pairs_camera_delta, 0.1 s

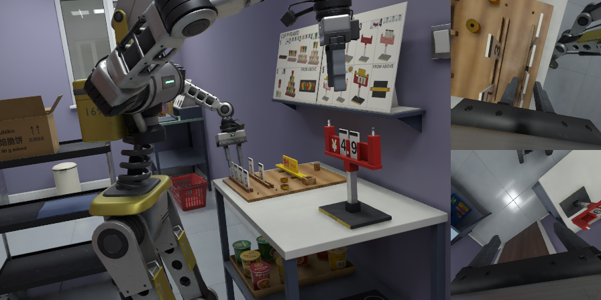R 216 -131 795, 11 97 20, 15 -22 96, 110. L 39 51 1564, 18 98 -5, -95 16 -27, 33. Base. Camera 465, -11 -97 -20

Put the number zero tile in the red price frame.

R: position x=+0 y=+0 z=+0 | L: position x=+1 y=+8 z=+2 rotation rx=+0.0 ry=+0.0 rz=-0.1 | base forward=+0 left=+0 turn_left=+0.0
